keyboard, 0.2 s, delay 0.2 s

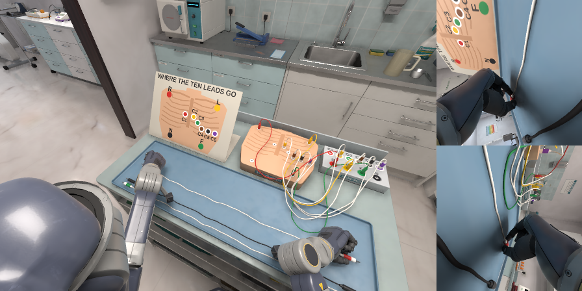R 367 603 150, 72 61 -33, 42 -1 91, 3, tips 15 33 124, 16 60 125, 6 44 75, -10 40 66, -21 39 60. L -290 603 475, -70 61 37, -46 0 -89, 3, tips 15 -33 124, 16 -60 125, 6 -44 74, -10 -40 66, -21 -39 59. Base. Camera 618, 0 71 70, 100 0 0

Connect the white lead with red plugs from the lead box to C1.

R> r2 x3 thumb -1 2 0 index 0 -4 0 L> r2 x3 thumb 0 -2 0 index 0 2 0
